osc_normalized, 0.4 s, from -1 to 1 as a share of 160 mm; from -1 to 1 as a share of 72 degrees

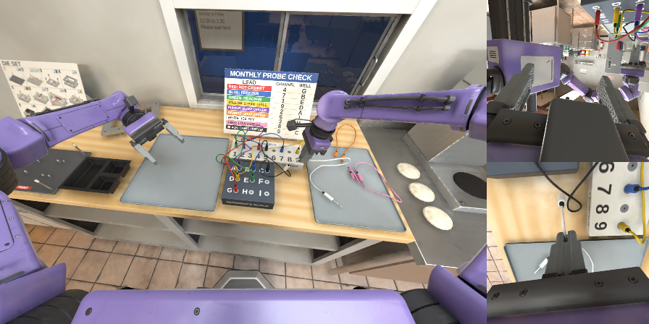R 507 -218 136, 0 9 -100, 100 2 0, 3. L 477 235 217, -56 -74 -36, 76 -64 13, 94. Base. Head 0 52. Camera 127 0 595, 62 0 -78, 0 -100 0

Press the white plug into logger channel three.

[-0.372, 0.045, -0.099, 0.000, 0.001, 0.290, 1.00, 0.000, 0.000, 0.000, 0.000, 0.000, 0.000, -1.00, 0.000, 0.000, 0.000, 0.000, 0.000]
